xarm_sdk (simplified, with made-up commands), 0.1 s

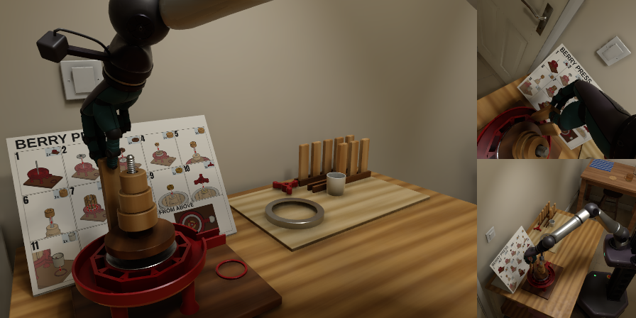R 693 278 251, 0 0 -100, 100 -1 0, 7, tips 15 35 124, 24 57 125, 6 56 125, -10 42 56, -22 41 51. Base. Camera 187 526 402, 64 -71 -29, -75 -66 -3
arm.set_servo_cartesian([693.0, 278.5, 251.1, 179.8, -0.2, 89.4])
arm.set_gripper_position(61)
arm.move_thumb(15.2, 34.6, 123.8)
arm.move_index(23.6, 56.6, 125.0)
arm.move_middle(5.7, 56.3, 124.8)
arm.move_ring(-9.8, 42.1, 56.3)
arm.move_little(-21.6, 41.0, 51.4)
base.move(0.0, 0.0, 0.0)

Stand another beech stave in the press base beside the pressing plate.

arm.set_servo_cartesian([686.4, 278.4, 249.5, 180.0, -0.7, 90.4])
arm.set_gripper_position(0)
arm.move_thumb(16.9, 52.3, 117.2)
arm.move_index(21.6, 46.6, 121.0)
arm.move_middle(5.5, 48.1, 120.7)
arm.move_ring(-10.8, 43.1, 55.3)
arm.move_little(-21.6, 42.0, 50.4)
base.move(-0.1, -0.1, 0.0)
